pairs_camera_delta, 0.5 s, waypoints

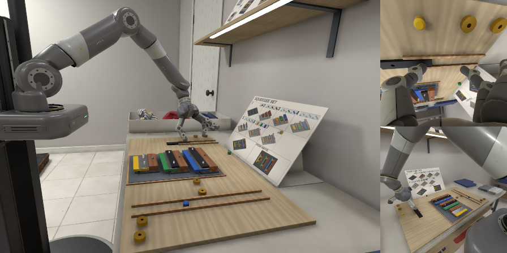R 21 47 1062, 26 96 -12, 93 -22 28, 81, tips 0 -53 176, 30 124 157, 0 51 178, -30 125 157. Base. Camera 341, 4 -97 -23

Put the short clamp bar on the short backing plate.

position x=-19 y=+1 z=-5 rotation rx=+0.0 ry=+0.1 rz=+0.1 grip=+1 thumb thumb_x=+0 thumb_y=+0 thumb_z=+0 index index_x=+0 index_y=+0 index_z=+0 middle middle_x=+0 middle_y=+0 middle_z=+0 ring ring_x=+0 ring_y=+0 ring_z=+0 | base forward=+0 left=+0 turn_left=+0.0
